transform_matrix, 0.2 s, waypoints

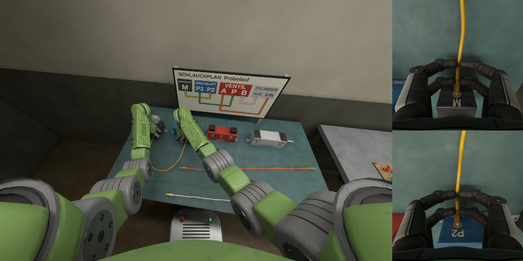R 552 68 38, 0 0 -100, 16 99 0, 0, tips 19 -8 131, 18 8 131, -18 9 130, -18 -11 130. L 586 286 36, 1 0 -100, 13 99 0, 1, tips 18 10 131, 18 -7 131, -18 -10 130, -18 10 130. Base. Head 0 54. Camera 106 2 777, 59 0 -81, 0 -100 0
right matrix: -0.988 0.157 0.001 0.552 0.157 0.988 -0.003 0.068 -0.001 -0.003 -1.000 0.038; gripper: 0.000; thumb: 0.019 -0.008 0.131; index: 0.018 0.008 0.131; middle: -0.018 0.009 0.130; ring: -0.018 -0.011 0.130
left matrix: -0.991 0.131 0.013 0.586 0.131 0.991 -0.005 0.286 -0.014 -0.003 -1.000 0.036; gripper: 0.001; thumb: 0.018 0.010 0.131; index: 0.018 -0.007 0.131; middle: -0.018 -0.010 0.130; ring: -0.018 0.010 0.130
base: 0.000 0.000 0.000
head: 0.001 0.942

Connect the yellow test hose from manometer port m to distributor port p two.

right matrix: -0.988 0.154 0.009 0.555 0.154 0.988 -0.002 0.068 -0.009 0.000 -1.000 0.038; thumb: 0.019 0.000 0.125; index: 0.018 -0.006 0.122; middle: -0.018 -0.001 0.124; ring: -0.018 0.001 0.123
left matrix: -0.991 0.132 0.015 0.588 0.132 0.991 -0.003 0.286 -0.016 -0.001 -1.000 0.037; gripper: 0.000; thumb: 0.018 0.001 0.125; index: 0.018 0.007 0.122; middle: -0.018 0.002 0.123; ring: -0.018 -0.001 0.124
base: 0.001 0.000 0.000
head: -0.001 0.941
